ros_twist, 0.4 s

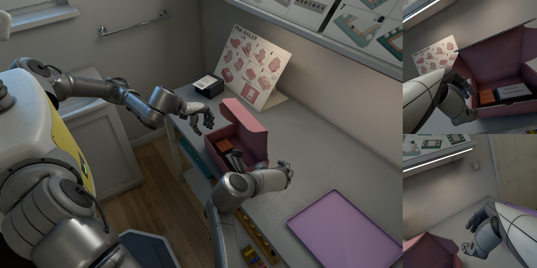R 613 -217 993, 55 61 -57, 75 -66 0, 32, tips 15 27 134, 25 75 135, 6 75 136, -11 75 131. L 551 87 939, 11 -17 -98, -97 -22 -7, 32, tips 15 -26 134, 25 -74 135, 6 -75 135, -11 -76 132. Base. Camera 212 -546 1637, 32 63 -71, 86 -51 -7

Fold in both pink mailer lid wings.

right_twist: {linear: {x: 0.000, y: 0.000, z: 0.000}, angular: {x: 0.00, y: 0.00, z: 0.00}}
right_gripper: {position: 0.032}
right_thumb: {thumb_x: 0.000, thumb_y: 0.000, thumb_z: 0.000}
right_index: {index_x: 0.000, index_y: 0.000, index_z: 0.000}
right_middle: {middle_x: 0.000, middle_y: 0.000, middle_z: 0.000}
right_ring: {ring_x: 0.000, ring_y: 0.000, ring_z: 0.000}
left_twist: {linear: {x: -0.011, y: 0.095, z: 0.055}, angular: {x: -0.47, y: -0.08, z: 0.48}}
left_gripper: {position: 0.033}
left_thumb: {thumb_x: 0.000, thumb_y: 0.000, thumb_z: 0.000}
left_index: {index_x: 0.000, index_y: 0.000, index_z: 0.000}
left_middle: {middle_x: 0.000, middle_y: 0.000, middle_z: 0.000}
left_ring: {ring_x: 0.000, ring_y: 0.000, ring_z: 0.000}
cmd_vel: {linear: {x: 0.000, y: 0.000}, angular: {z: 0.000}}
